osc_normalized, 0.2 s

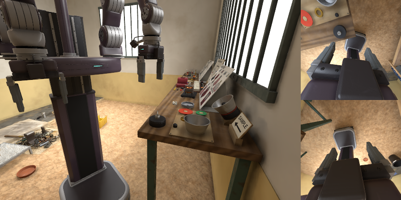R 312 -158 196, 0 0 -100, 0 -100 0, 94. L 388 197 245, -1 -1 -100, 10 -100 1, 94. Base. Camera 808 -161 332, -73 61 -31, 64 77 0

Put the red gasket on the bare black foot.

[0.001, 0.003, 0.000, 0.000, 0.000, 0.000, -1.00, -0.010, 0.268, -0.096, 0.001, -0.003, 0.117, -1.00, 0.000, 0.000, 0.000]
